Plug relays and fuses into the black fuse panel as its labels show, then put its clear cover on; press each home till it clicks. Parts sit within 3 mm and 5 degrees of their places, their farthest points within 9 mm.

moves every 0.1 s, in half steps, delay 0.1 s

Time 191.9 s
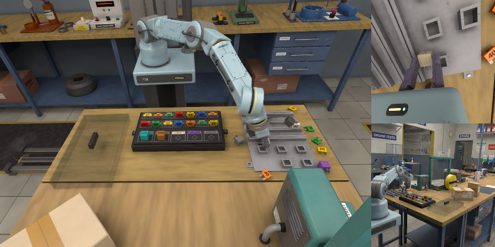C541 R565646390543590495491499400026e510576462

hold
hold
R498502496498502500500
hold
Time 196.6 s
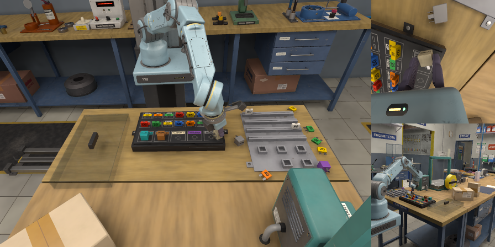C541 R525638395521597511549499413031e496554461

R500502500485500530500
R500502500485500530500
R498502498483500530500
R498502498483500530500
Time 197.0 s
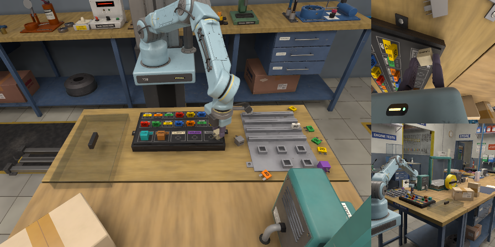C541 R524639395498600498548500413031e507555468

R500504500483500530500
R500504500483500530500
R500504498485500530500
R500504498485502530500
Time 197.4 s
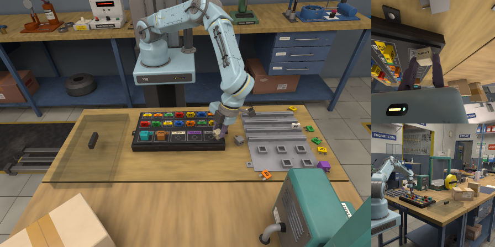C541 R524640395476596486549499413031e517560474

R500504500483502530500
R500504500483500530500
R500506498485500528500
R500504500490500519500
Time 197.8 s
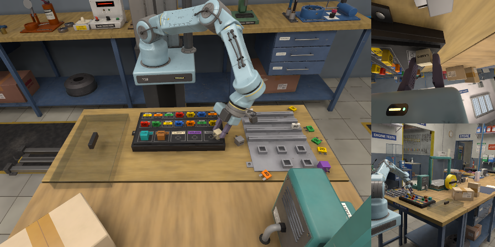C541 R524641394455585475548500412031e526568480

hold
hold
R498500498500500500485
hold
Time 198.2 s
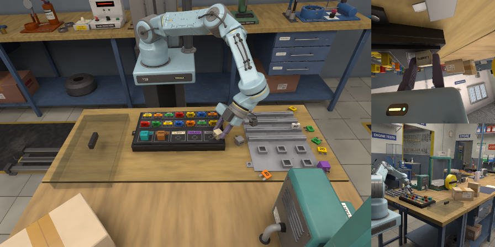C541 R524641394450582472548500412030e528570481

R500500500
hold
hold
hold
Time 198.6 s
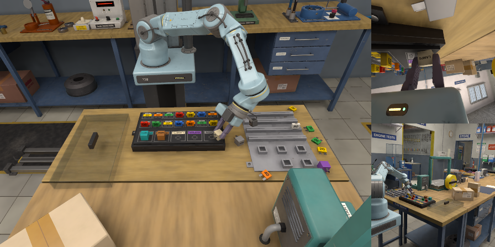C541 R524641394450582472548500412025e528570481

R500486500
R498474500500500498500
R494472501501500488500
R486478502503498476500
R474480501504496468500
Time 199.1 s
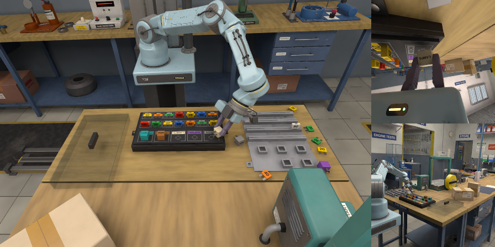C541 R523637394455585472548497412025e525561481

R466484502504496464500
R463488504504496462500
R463490504504496462500
R461490504504496462500
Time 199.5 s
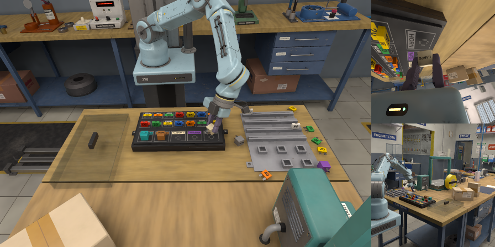C541 R516633395480594474549486414025e511544478

R462492502502496462500
R461492504498496464500
R461490504494496463500
R461492504490496465500
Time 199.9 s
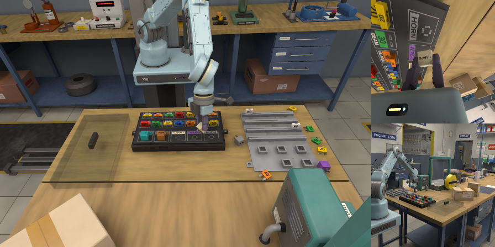C541 R508631395508596473545472415025e490532473

R462492502483496468500
R464492502474500481500
R461494504466504494500
R463496504465506504500
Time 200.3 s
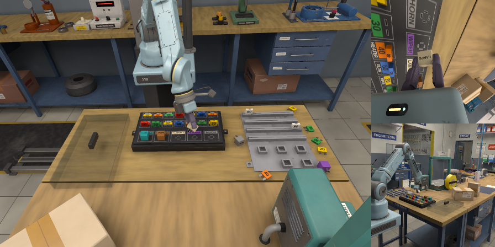C541 R499629396525587458539451422025e467525470

R461496504465508510500
R464494502466510514500e464496498
R462494502468510517500
R462498502468510519500
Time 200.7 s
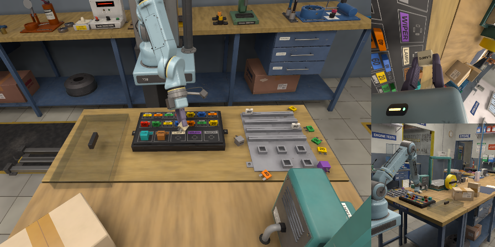C541 R491628397515575436539436434025e458524470

R465500504468510519500
R473502503472510517500
R482504500477512508500
R490506499485532472500
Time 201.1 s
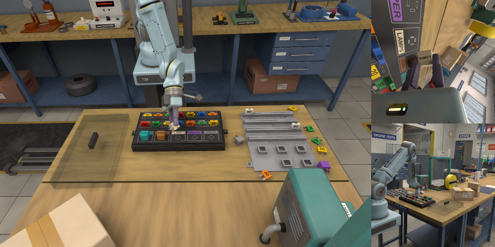C541 R484629397501560420543428446025e460526467

R496504500493552433500
R498500500497560415500
R500500500498560411500
R502500500498560411500
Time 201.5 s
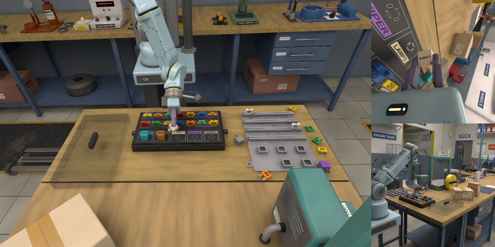C541 R483629397498557418482419444025e451530464

R500500500500562411500
R500500500500562413500
R500500500498562411500e445528484
R500500500496562411500
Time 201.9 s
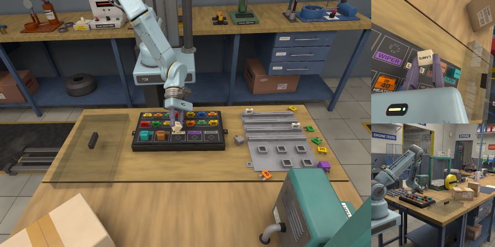C541 R483629397498557418422448465025e444533462

R500504500497556419500
R502518500498534449500e460542479
R498532500e474546477
R498534498500502498500e490536481
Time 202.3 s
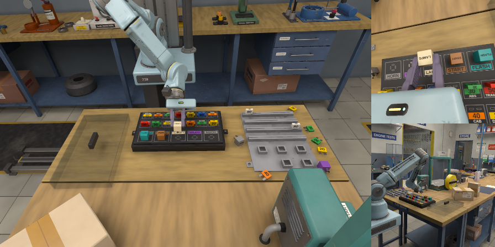C541 R483632397498557418400500502025e432543456

R500526500
R500518502
R500506500
hold
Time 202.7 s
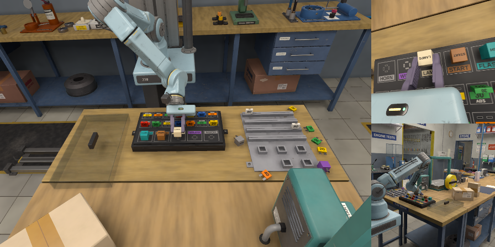C541 R483637397498557418400500502025e432547455

hold
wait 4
R500502502
R498506502
R498508500
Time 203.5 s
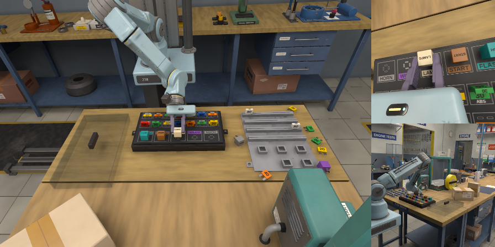C541 R483637397498557418400500502025e432547454

R500510500
R500510500
R500510500
R500510500
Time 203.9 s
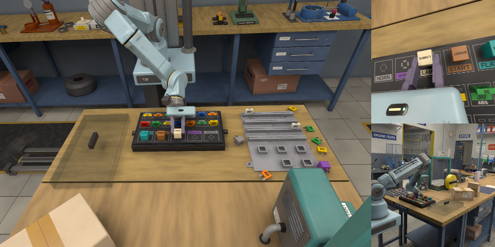C541 R483639397498557418400500502025e432549454

R500514500
R500516498
R500518498
R500520498
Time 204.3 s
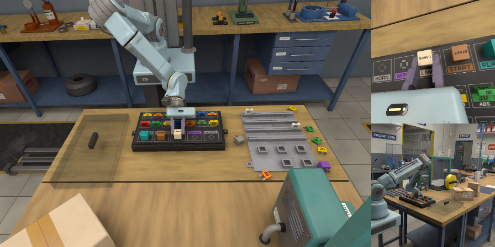C541 R483639397498556417400500502025e432550453

R500524498
R500526498
R500526498
hold
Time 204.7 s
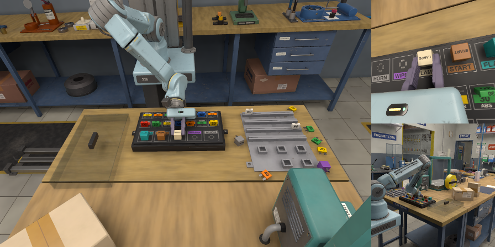C541 R482641397498555417400501502025e432551452

hold
R500512498
R500504498504500500510
R498502498504500500505
